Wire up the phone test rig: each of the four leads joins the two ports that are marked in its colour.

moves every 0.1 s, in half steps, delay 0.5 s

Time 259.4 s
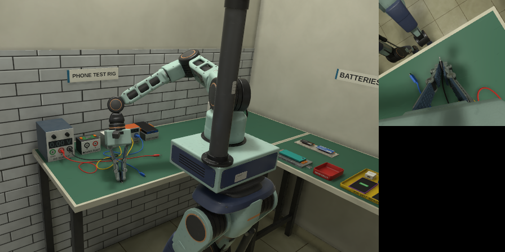C520 R450660526514594469409500459009e512551574

R484470518500536500500e522482504
R484480518500538500500e524488505
R484486518500538500500
R484490518500536500500
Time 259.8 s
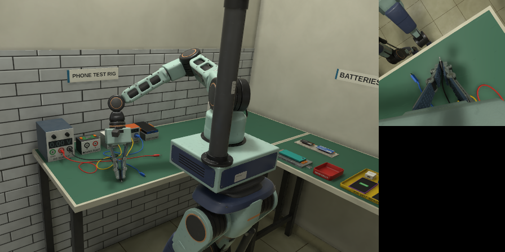C520 R449655527511594468406500466009e515547574

R484494518500536500500
R486494519500536500500
R486492519499536502500
R486492517499538502500
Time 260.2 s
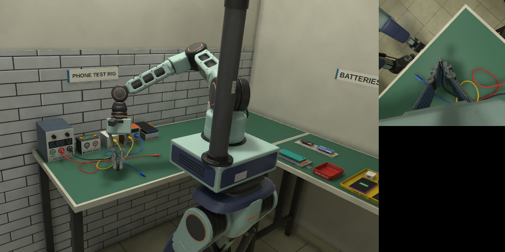C520 R446649531503594466400500492009e520542575

R486494517500538500500e511484498
R486494517502536501500e508482496
R486494517500536500500e506478495
R484492518500536500500e502476494
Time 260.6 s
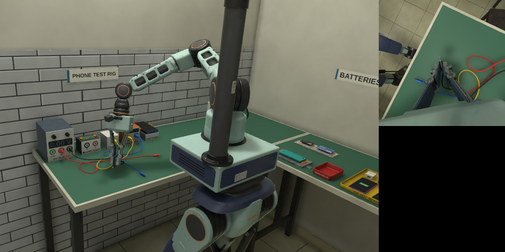C520 R442647535494594467402500520009e523539575

R483492517500536500500e499474492
R484494516500538500500e495470489
R484492516502538501500e494470488
R486492517502536501500e491468486
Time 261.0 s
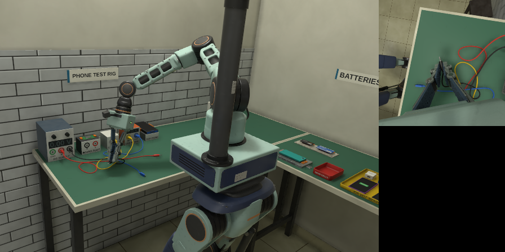C520 R439646539484594470411500546009e525535574

R486494517500536500500e486466482
R483492517500536500500
R484492516500536500500
R484492516500538500500
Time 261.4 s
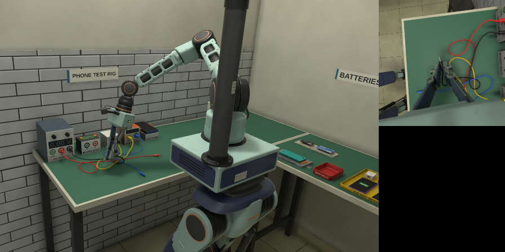C520 R436644543476594476428500570009e524529572

R484492516500536500500
R483492517500536500500
R484494516500536500500
R484494516502536501500
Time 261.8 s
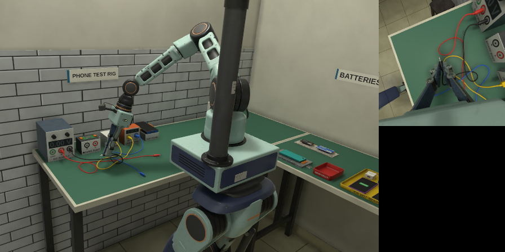C520 R432643546470594483450500587009e520521567

R481492516502538501500
R481490516500538500500
R484492516500536500500
R484494516500536500500
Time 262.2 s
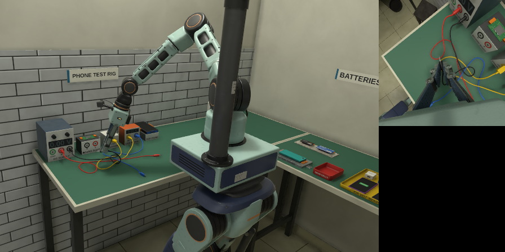C520 R428641550467594492476500597009e513513561

R481492516500538500500
R481492516500538500500e463486459
R481492516502536501500e465490463
R481492516502536501500e465492463
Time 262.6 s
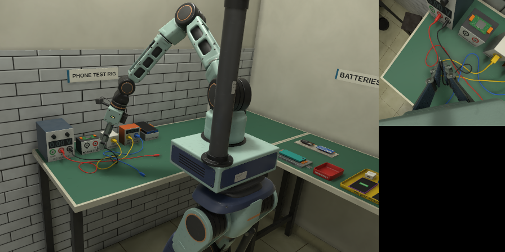C520 R425640553466594502504500600009e504506551

R481492516500536500500e467496464
R481494516500536500500e469500468
R480492518500536500500
R479492519500536500500
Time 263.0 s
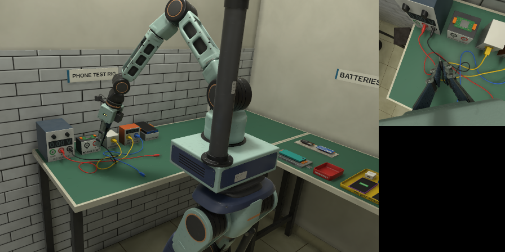C520 R421638557468594511532500595009e496503542

R478494521500532500500
R478496521502528501500
R482496519502520501500
R486496517500512500500
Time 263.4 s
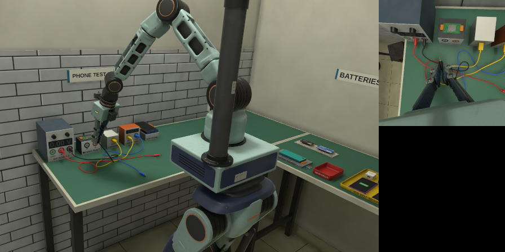C520 R416637560472594520557500582009e490503536

R489498515500506500500
hold
R496500502502502501500
hold
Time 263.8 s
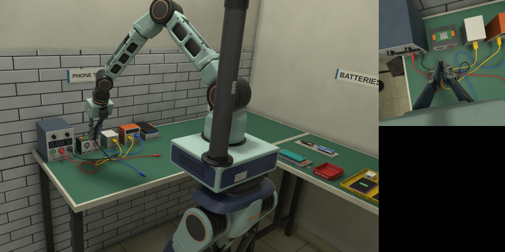C520 R412636565477594526574500567009e485505533

R500500500500500500500
hold
hold
hold
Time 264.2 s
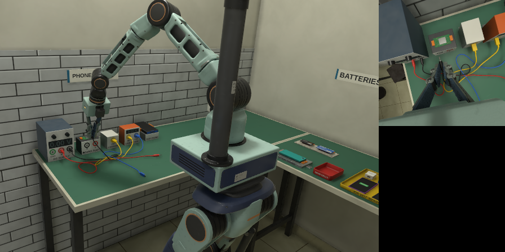C520 R410635567478594527577500564009e484507534

R498528503
R495556506
R495566506
R494556508500498500500
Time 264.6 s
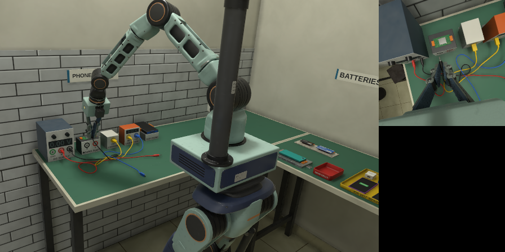C520 R410635567478594527577500563009e484506534

R493538510
R489522515500500500500
R491508513
R492502511
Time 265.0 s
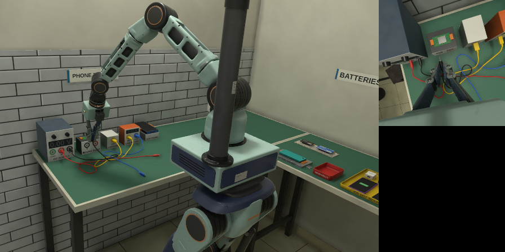C520 R409643568479594527577499563009e480513534

R492498511
R490498510502500501500
hold
R496498505
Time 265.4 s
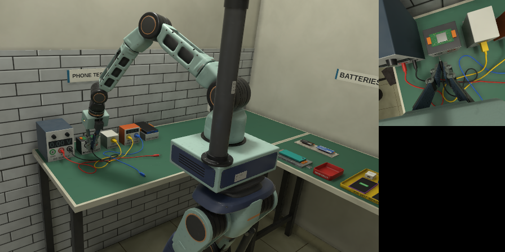C520 R407651571479594527577499564009e477518537

hold
hold
R495498506
R492498511
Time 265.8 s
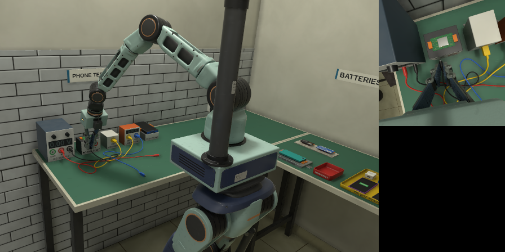C520 R406651572479594527577499564009e477520537

R489496515502500504500
R489496515
R488496516
R487494518
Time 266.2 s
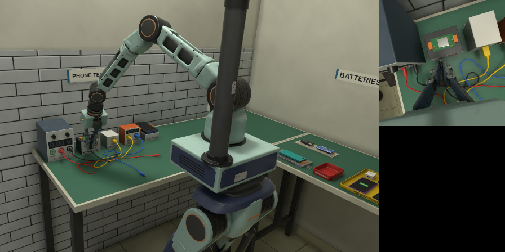C520 R406651572479594527577499564009e477520538

R487494518
R487494518
R489494515505502504500
hold
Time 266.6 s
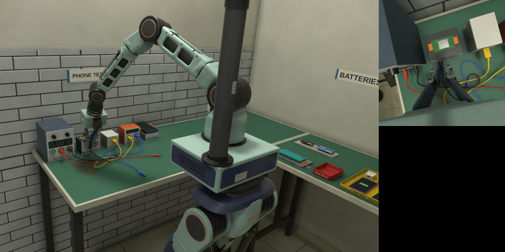C520 R405651573478594526577500564009e478521539

hold
R488494516
R487494518
hold
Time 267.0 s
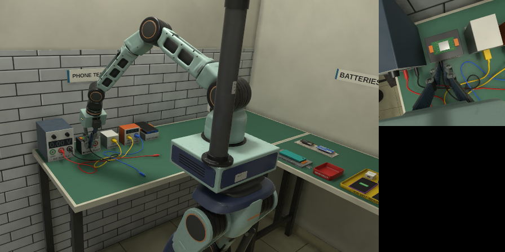C520 R404651574479594526577500564009e477521539

hold
R492496511
R496498505502498501500
R500500500
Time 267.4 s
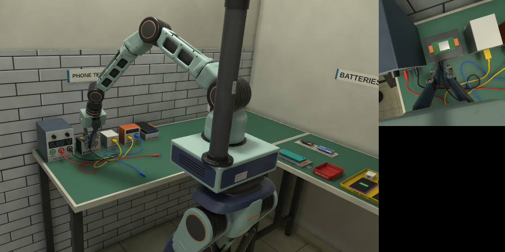C520 R404651574479594527578499563009e477522539

R502502497500500500500
hold
R502502497498500499500
hold
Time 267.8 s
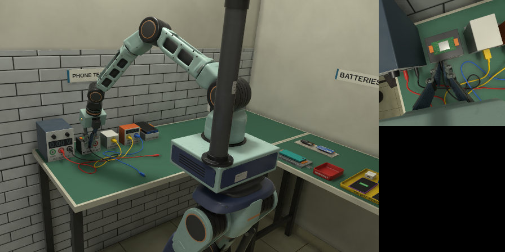C520 R404651574479594527577499563009e477521539

hold
R502502497498500499511
hold
hold
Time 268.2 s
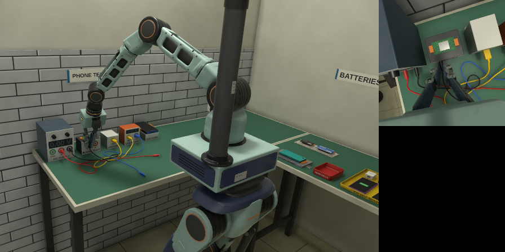C520 R404651574478594527577500564009e477521539

hold
R503494500
R516472492500506500500e512472494
R531450488500514500500e520450482
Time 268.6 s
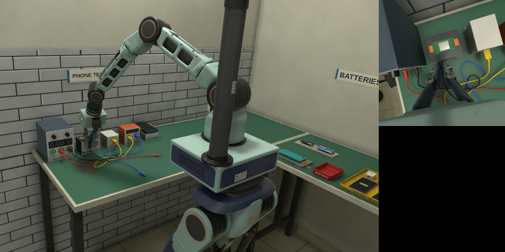C520 R405651574479594526577500564016e477521539

R544452490500526500500e517448473
R550468496500534500500e511458471
R550486502500536500500
R550496506500536500500
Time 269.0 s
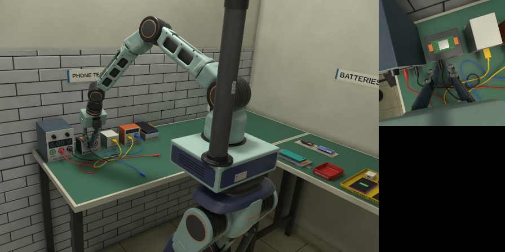C520 R406649573479594526578500562021e479518538

R546500508501536498500
R546502508500536497500
R549504508498538499500
R546502508500538500500
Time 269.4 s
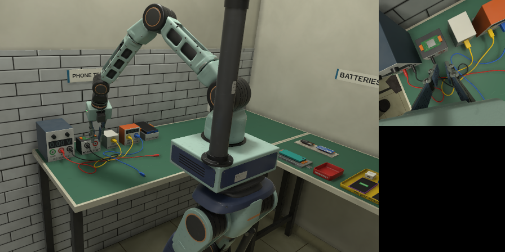C520 R416641572485594531590500543021e481509532

R545502510500536500500
R546502508500536500500
R547502510500536500500
R547502510501536498500
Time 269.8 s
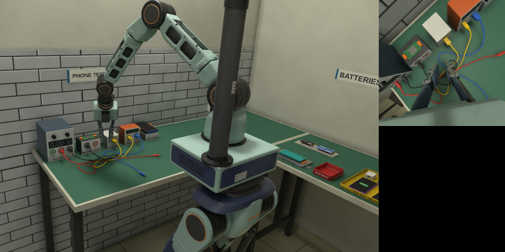C520 R427641574495594533599500516021e481507529

R547504510501536498500
R547504510500536500500e504500508
R547502510500536500500
R546502511500538500500
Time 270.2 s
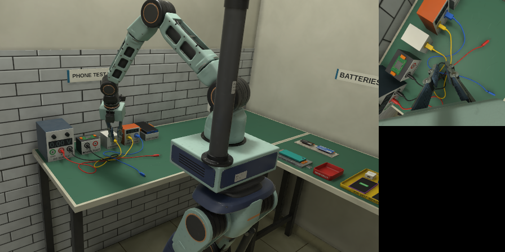C520 R437642576504594534599500488021e481505527

R546502511500536500500
R547504510500536500500
R549502511500536500500
R547502510500536500500
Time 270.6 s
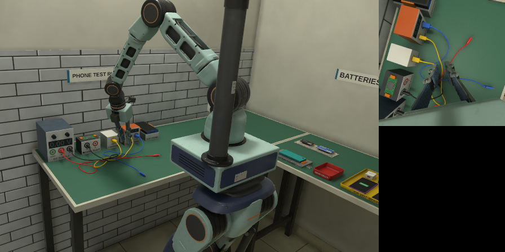C520 R448642578513594532592500461021e481505527

R546502511500536500500
R548504512500536500500
R546504511500536500500
R545506510500534500500
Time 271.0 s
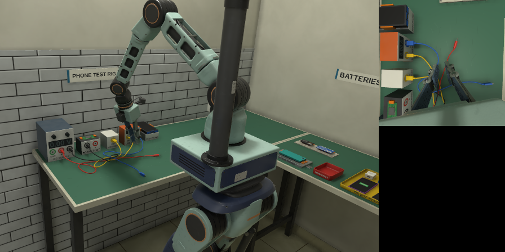C520 R458643580521594527578500437021e482505529

R539510508500530500500
R533512506500524500500e508510520
R521512505500516500500
R512512504500510500500
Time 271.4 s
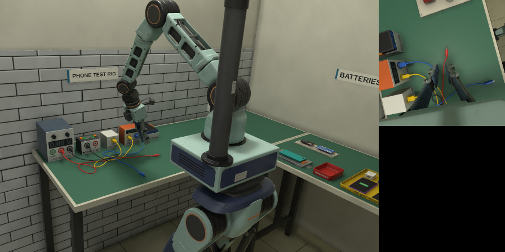C520 R468643582528594520558501418021e484506532

R504510501
hold
hold
R500500500
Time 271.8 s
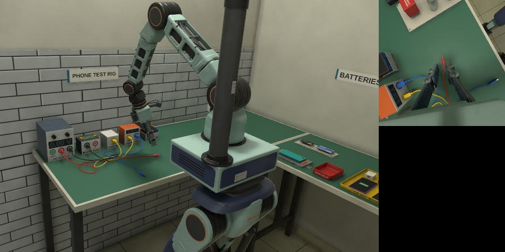C520 R475646584531594515541501409021e485507536

hold
hold
R504522501500502500500
R507546500500504500500
R504550501
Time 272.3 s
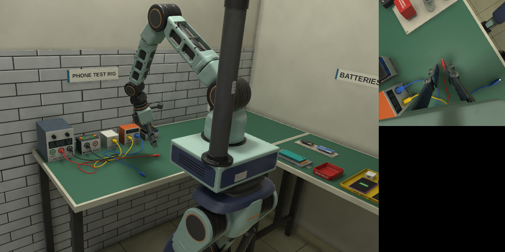C520 R476647584531594514540501408021e485508536

R502542501
R501530498500500500500
R500520500
R499512502
R500506500
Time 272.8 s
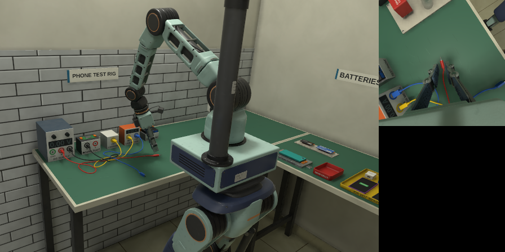C520 R477655584532594513538500407021e482514539

hold
R500502500
hold
hold
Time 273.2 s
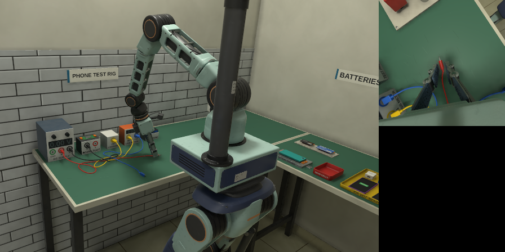C520 R477660584532594513538500407021e480518540

R500500500500500500479
hold
hold
hold
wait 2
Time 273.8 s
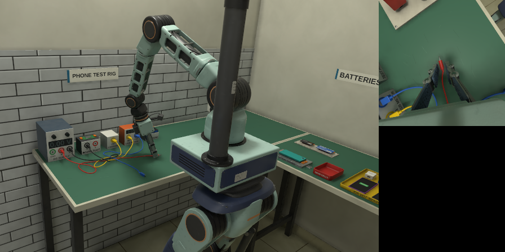C520 R477660584532594513538500407021e480518540

R500496500
R492470497500492500500
R482444494500484500500
R471444492500474500500
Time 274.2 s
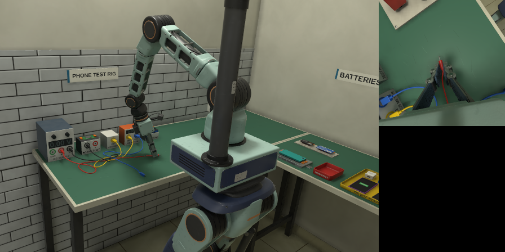C520 R477660584532594513538500407010e480518540

R465462490500468497500e508470479
R461476489500464497500
R459484488500462500500
R459488488500464500500
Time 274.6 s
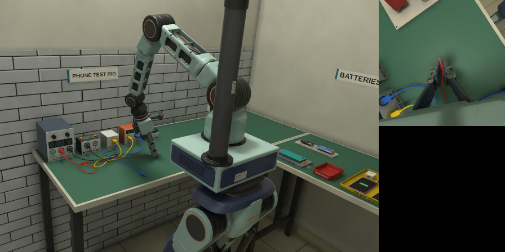C520 R476656584531594515542501409010e482513537

R461490489500464500500
R461490489500464500500
R462490488500462500500
R462490488500464500500
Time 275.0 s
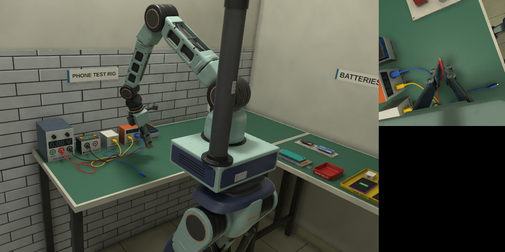C520 R468648582527594522563500422010e482508532

R461490489500464500500
R463490490500462500500
R463490490500464500500
R463490490500464500500
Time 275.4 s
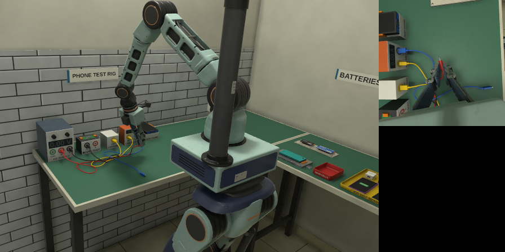C520 R459645579520594529582500443010e481505528

R461490489500464500500
R461490489500464500500
R463488490500464500500
R464488491500464500500e513492509
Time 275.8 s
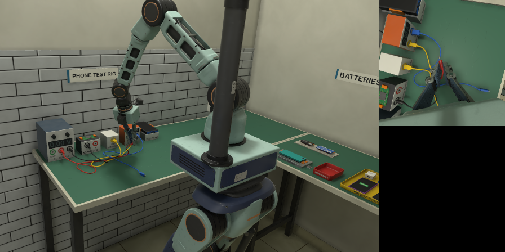C520 R451643577511594533595500468010e482503525

R463490490499462502500
R461492492499464502500
R461490492500464500500
R461488492500464500500
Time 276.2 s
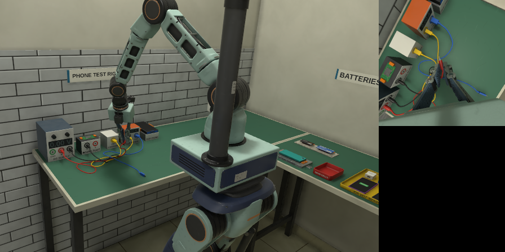C520 R443641574502594535600500495010e483502524

R461490492500464500500
R462490495500464500500
R461490496500466500500
R464492501500470500500
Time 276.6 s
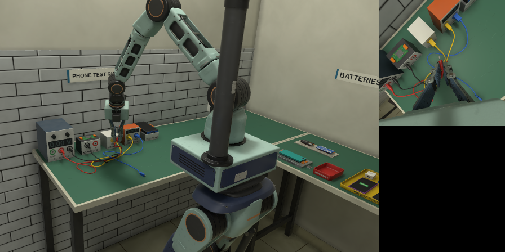C520 R434639573492594534597500523010e485501527

R469494505499476502500
R474496508499484502500
R480496510500490500500
R487498508
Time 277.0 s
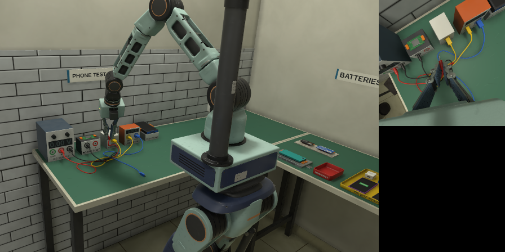C520 R426636571484594530587499549010e488501531

hold
hold
hold
hold
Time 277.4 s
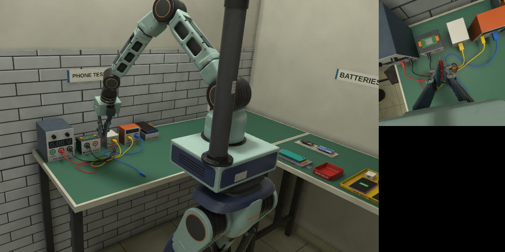C520 R419635572479594527578500562010e489503536

R499500502
hold
hold
hold
R499528502
